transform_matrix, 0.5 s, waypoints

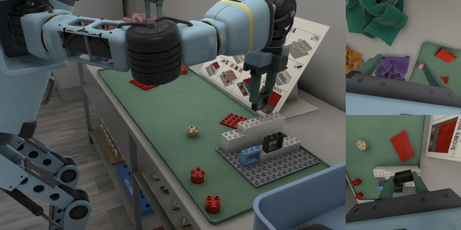R 543 -496 129, 0 1 -100, 98 22 0, 47. L 564 241 163, 0 0 -100, 0 -100 0, 110. Base. Camera 21 -1059 490, 38 78 -50, 90 -44 0
right matrix: -0.221 0.975 -0.001 0.543 0.975 0.221 0.009 -0.496 0.009 0.001 -1.000 0.129; gripper: 0.047
left matrix: 1.000 0.002 0.001 0.564 0.002 -1.000 -0.001 0.241 0.001 0.001 -1.000 0.163; gripper: 0.110
base: 0.000 0.000 0.000

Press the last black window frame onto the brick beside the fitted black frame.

right matrix: -0.029 1.000 -0.007 0.582 1.000 0.029 -0.004 -0.581 -0.004 -0.008 -1.000 0.103; gripper: 0.037
left matrix: 1.000 0.002 0.001 0.564 0.002 -1.000 -0.001 0.241 0.001 0.001 -1.000 0.162
